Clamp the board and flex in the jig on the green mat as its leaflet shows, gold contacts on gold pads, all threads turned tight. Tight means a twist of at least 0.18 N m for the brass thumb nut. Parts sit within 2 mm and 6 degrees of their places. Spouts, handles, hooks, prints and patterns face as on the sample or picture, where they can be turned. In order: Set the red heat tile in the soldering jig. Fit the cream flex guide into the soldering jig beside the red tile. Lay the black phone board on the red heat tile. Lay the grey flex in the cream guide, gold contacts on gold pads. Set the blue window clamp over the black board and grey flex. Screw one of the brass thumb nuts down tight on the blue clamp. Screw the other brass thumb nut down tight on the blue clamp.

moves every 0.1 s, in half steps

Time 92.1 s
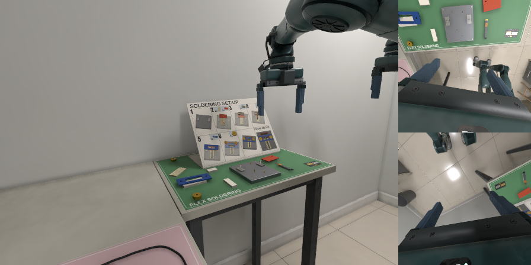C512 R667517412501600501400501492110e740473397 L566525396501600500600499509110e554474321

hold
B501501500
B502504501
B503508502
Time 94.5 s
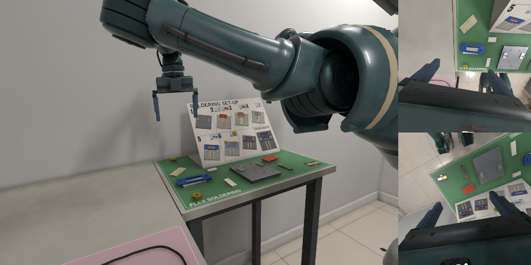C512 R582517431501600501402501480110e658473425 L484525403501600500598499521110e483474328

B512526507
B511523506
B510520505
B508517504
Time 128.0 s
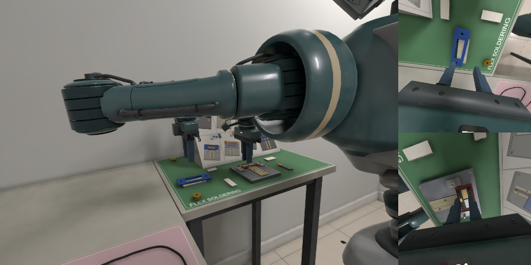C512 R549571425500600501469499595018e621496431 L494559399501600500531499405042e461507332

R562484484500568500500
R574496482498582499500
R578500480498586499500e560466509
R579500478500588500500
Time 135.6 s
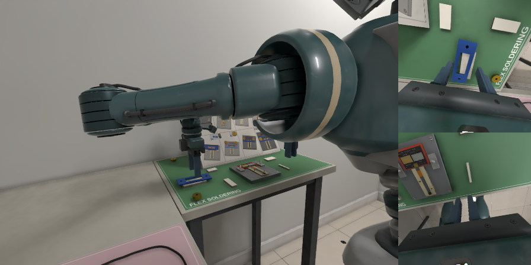C512 R583565411500600500592500539015e648480433 L498573405501600500531499405055e461511339

R619480528501500498500
R616480529e629488469
R612480528e627494458
R605482524e619504451
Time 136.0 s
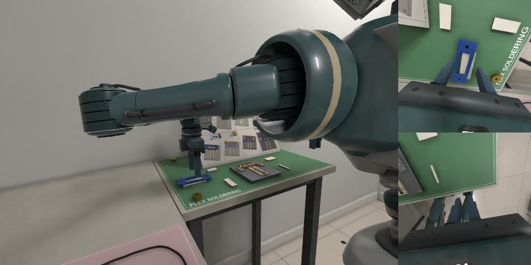C512 R611560417500600500592500539015e677478427 L498573405501600500531499405055e461511339

R584486521
R555492513
R526496507
hold
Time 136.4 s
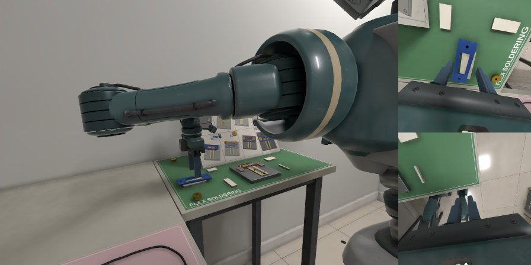C512 R621558419500600500592500539015e692480419 L498573405501600500531499405055e461511339

hold
hold
L500514504
L498528508
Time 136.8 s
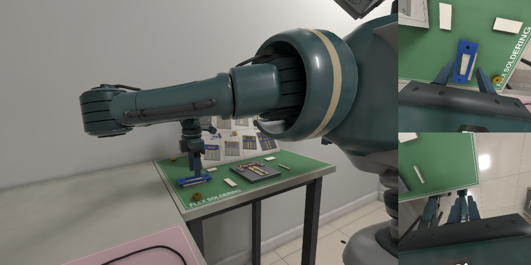C512 R621558419501600500592499539015e692480419 L498575406501600500531499405055e461511340

L497532505
L499526502500502500500
hold
L500504500
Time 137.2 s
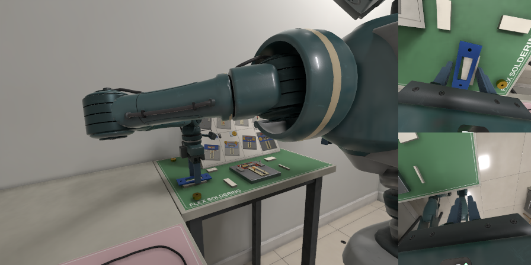C512 R621558419501600500592499539015e692480419 L497580406501600500530499405055e461512341

hold
hold
L500500500500500500497
hold
L500500500500500500497
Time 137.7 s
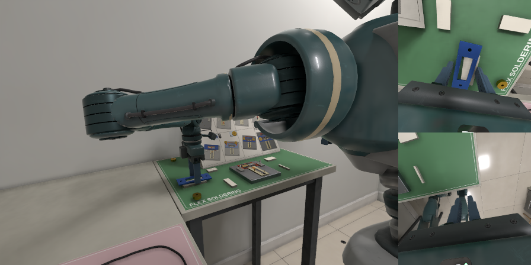C512 R621558419501600500592499539015e692480419 L497580406501600500530499405051e461513341

L500500500500500500497
L500500500500500500497
L500500500500500500497
L500500500500500500497
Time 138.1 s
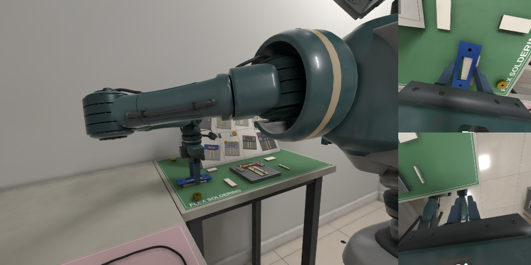C512 R621558419501600500592499539015e692480419 L497580406501600500530499405045e461513341

L500500500500500500497
L500500500500500500497
hold
L500500500500500500497
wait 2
L500482500
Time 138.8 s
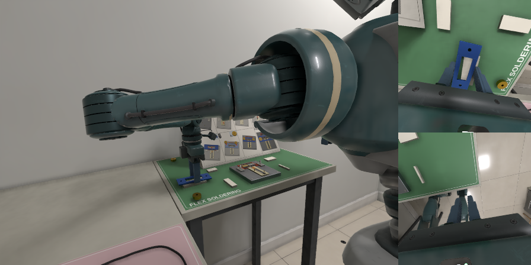C512 R621558419501600500592499539015e692480419 L497580406501600499530499405043e461513341

L503462499
L518452504500498500500
L538452511
L567468520500498500500
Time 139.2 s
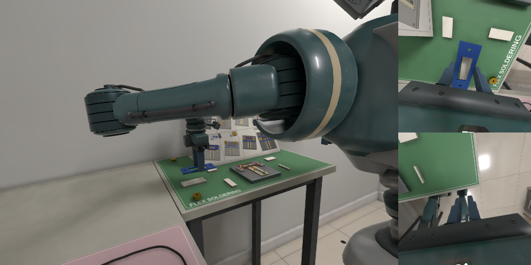C512 R621558419501600500592499539015e692480419 L503570408501600500531499405043e461511343

L592490526500496500500
L609500532500494500500
L614502532500494500500e540512607
L612500531500496500500
